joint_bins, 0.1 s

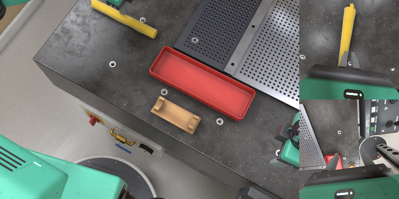R joints 111 98 -80 127 -73 116 -47, 331 -489 1052, 0 0 -100, -98 18 0, 70. L joints 96 14 -101 67 -81 83 -52, 706 44 892, 0 0 -100, 97 -24 0, 12. Torso joints 546. Camera 118 -231 1788, 31 10 -94, 28 -96 -1

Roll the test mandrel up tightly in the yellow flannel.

128 128 128 128 128 128 128 162 129 131 128 135 128 128 132 121 128
